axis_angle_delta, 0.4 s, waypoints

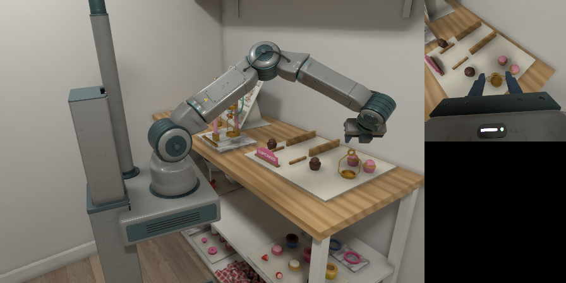R 670 -124 1029, 36 61 -70, 87 -50 1, 46. Base. Camera -108 -881 1464, 30 87 -39, 94 -35 -5

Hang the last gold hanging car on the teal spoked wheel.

position: 1.5 2.8 -5.8; rotation: 0.56 0.83 0.01 0.5
base: 0.0 0.0 0.0
